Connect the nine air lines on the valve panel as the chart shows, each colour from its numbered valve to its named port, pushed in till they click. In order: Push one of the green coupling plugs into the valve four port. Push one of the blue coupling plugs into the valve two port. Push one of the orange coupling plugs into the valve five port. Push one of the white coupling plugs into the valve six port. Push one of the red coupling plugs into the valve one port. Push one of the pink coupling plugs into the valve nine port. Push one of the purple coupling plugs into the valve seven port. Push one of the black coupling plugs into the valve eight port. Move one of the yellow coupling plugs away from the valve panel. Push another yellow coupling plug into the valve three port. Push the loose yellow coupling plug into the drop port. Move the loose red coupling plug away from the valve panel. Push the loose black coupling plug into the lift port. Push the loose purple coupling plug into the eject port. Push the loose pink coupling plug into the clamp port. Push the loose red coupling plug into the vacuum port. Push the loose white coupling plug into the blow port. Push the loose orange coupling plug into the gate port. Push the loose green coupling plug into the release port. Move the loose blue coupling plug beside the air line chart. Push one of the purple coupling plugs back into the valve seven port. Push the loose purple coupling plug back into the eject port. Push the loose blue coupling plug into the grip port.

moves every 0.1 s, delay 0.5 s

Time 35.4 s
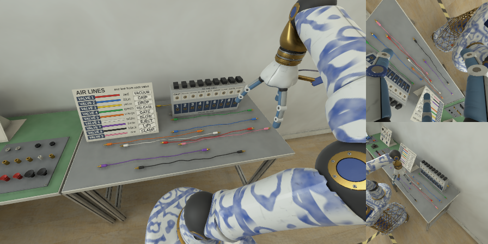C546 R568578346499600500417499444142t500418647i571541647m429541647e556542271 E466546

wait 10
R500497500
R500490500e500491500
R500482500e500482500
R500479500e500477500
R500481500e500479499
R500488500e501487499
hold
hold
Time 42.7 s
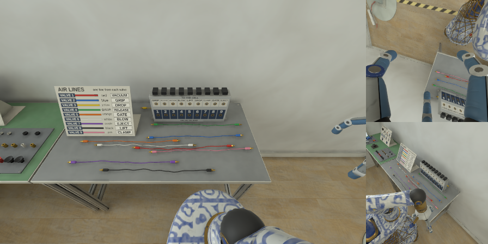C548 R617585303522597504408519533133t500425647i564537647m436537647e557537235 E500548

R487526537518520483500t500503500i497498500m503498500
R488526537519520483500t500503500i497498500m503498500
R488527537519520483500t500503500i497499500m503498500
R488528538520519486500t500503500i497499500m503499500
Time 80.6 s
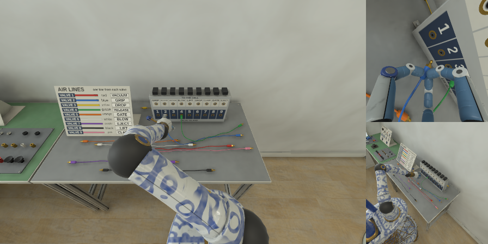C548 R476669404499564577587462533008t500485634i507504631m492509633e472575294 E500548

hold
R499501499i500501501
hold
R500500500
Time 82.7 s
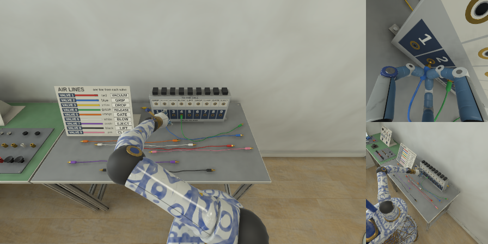C548 R475668413518561577592462508008t500485633i507504631m492510633e465589294 E500548

hold
hold
hold
Ri499499499m500495498
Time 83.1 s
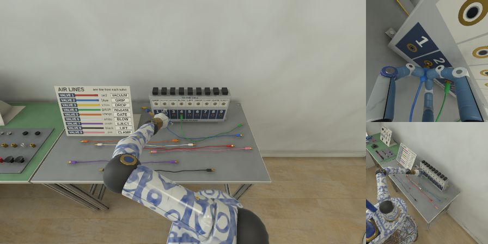C548 R475667414518555582592462505008t500485633i507504631m492510633e463594291 E500548

hold
R501501501501500500500t500505497i498499498m502494497
R501501500504500500500t500507496i496498497m505493495
R500501500507500500500i496497497m506492495
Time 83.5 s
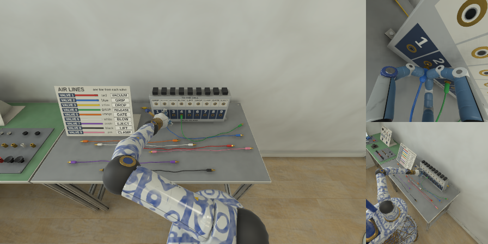C548 R475667415518554582592462505008t500485633i507504631m492510632e462595291 E500548

R499501500507500500500t500509495i495497496m507491494
R500500500506500500500t500510494i494496495m508491493
Ri493497495
R501500501t500511493
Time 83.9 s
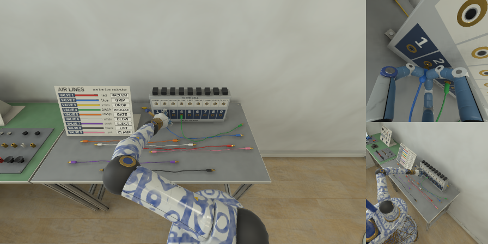C548 R475667415518554582592462505007t500485633i506503630m491509632e462595291 E500548

R501500503m507490493
R501500504t500512491i492496494m508489491
R501499505t500513490i491495493m510488490
R501499505t500514489i491495493m510488489
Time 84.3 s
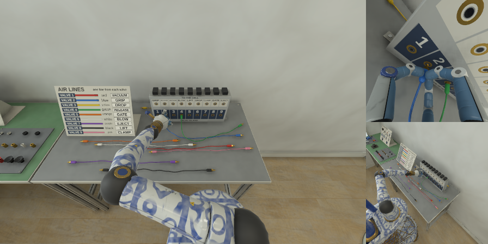C548 R475667415518546587592461502005t500485633i505502629m493509632e459603286 E500548

R500500503t500510494i489495492m512490490
Rt500497504i502503504m497499503
Rt500502504i499502504m501497503
Rt500503502m502496502
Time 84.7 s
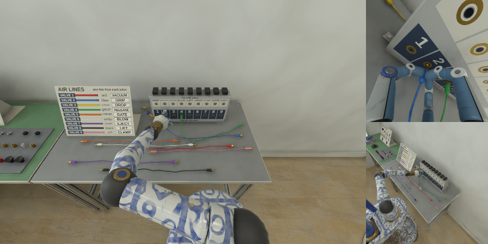C548 R475667415518545587592461501004t500485633i504502629m494509631e459604287 E500548

Rt500506500
R500499494t500496499i507505500m496502498
R500497482t500491499i510506499m492504498
R500497475497498499500t500492499
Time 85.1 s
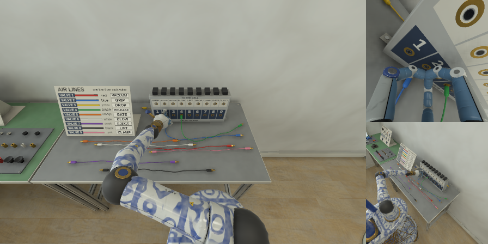C548 R475667416518545587592461501000t500490631i504500630m495506631e459604288 E500548

R500500476490494498500t500496499
R501505482483491497500
R500507488479488497500
R499507493477487497500
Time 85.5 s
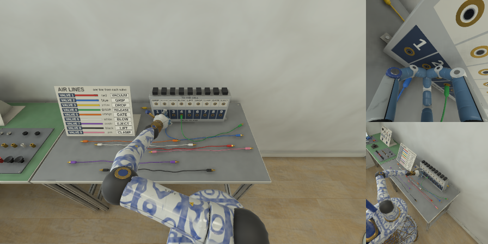C548 R475667416518545587592461501001t500490634i506504633m492505634e459604287 E500548

R498506496476486497500
R498505497476485497500
R498504498476485497500
R499504498476486497500
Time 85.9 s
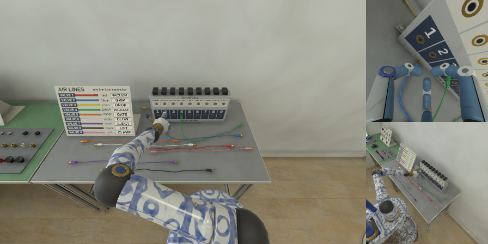C548 R475668406513555582591460513018t500483633i515508633m485508633e462590285 E500548

R499505499476486497500
R499505499476486498500
R500506498476486498500
R500509499476486497500
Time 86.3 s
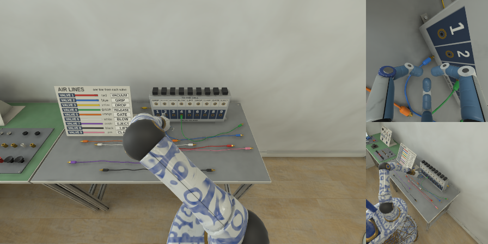C548 R474673403503578562583463542019t500483632i515509633m485508633e482569304 E500548

R500514500477487497500
R500518503482490498500
R501519505490495500500
R501516505496498500500
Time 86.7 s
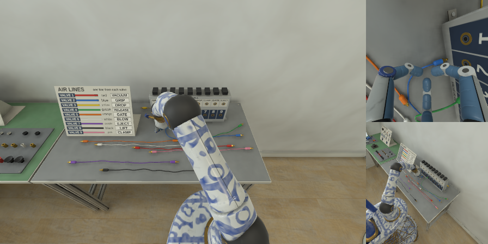C548 R473676401499594534570477567019t500483632i515509633m485508633e502568321 E500548

R501509503
hold
R500500500
hold
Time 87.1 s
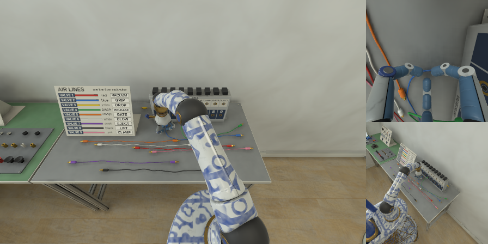C548 R473681400500600504556497583019t500483632i515509633m485508633e508582333 E500548

Rt500505500i496498500m505498500
hold
Rt500505500i496498500m505497500
Rt500504500i496497500m505497500
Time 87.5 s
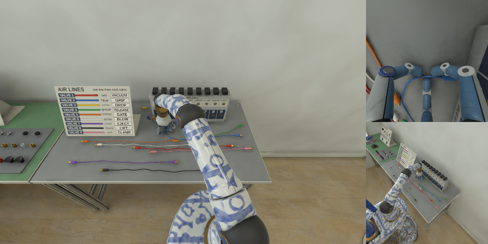C548 R473686401500600500555500584019t500483632i515509633m485508633e507589336 E500548

Rt500504500i496497500m505497500
Rt500504501i495497500m505497500
Rt500505500i495497499m506497499
Rt500501499i494497498
Rt500503498i496498497m505497497
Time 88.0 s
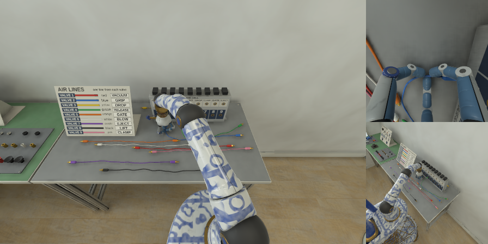C548 R473686401500600500555500584009t500488632i512507633m490506633e507589336 E500548

Rt500506496i493497495m508495494
Rt500509494i490495492m512493491
Ri490495492m512493490
Rt500509494
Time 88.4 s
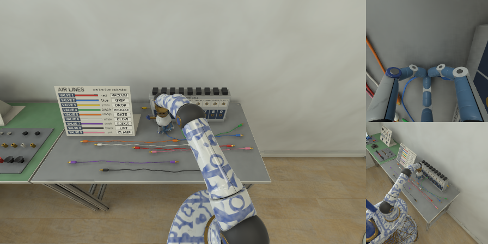C548 R473685401500600500555500584004t500491634i509505634m491505635e507588336 E500548

R500502500
Rm512493491
R500501500t500508494
hold
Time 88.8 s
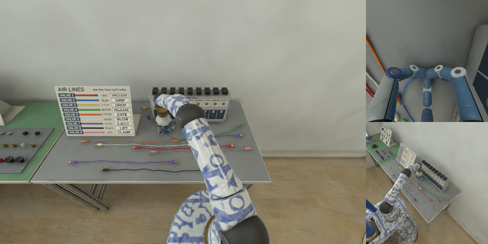C548 R473685401500600500555500584001t500491634i506502632m492505634e507588336 E500548

hold
R500502500
hold
hold
R499499493500496500500
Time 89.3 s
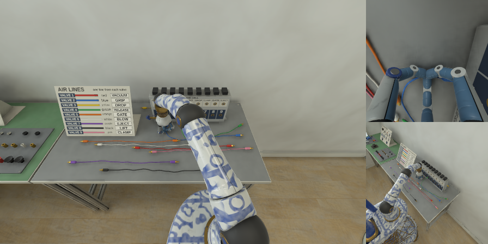C548 R473685401500600500555500584000t500492633i506502631m492505634e507588336 E500548

R499496486500492501500
R500495482500490501500
R501497481500490500500
R500501482500490500500
R499503485500492500500
R500502491499495500500
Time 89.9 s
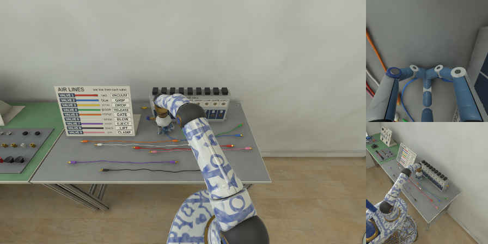C548 R473685399500600500552500586000t500492633i506502631m492505634e508587335 E500548

hold
hold
hold
hold
